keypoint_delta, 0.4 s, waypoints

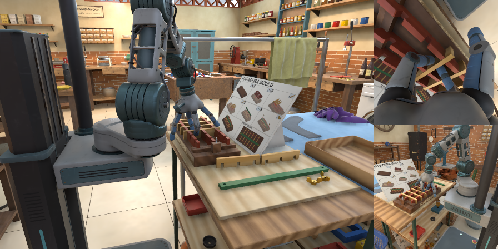R 31 324 900, 18 98 5, -28 0 96, 14, tips 0 -17 156, 99 0 155, 0 16 157, -102 0 154. Base. Camera 1187, 0 31 95, 100 1 0

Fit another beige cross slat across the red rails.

R500494501501501490498501504t500497501i522500486m500504500r479500485 B500500500
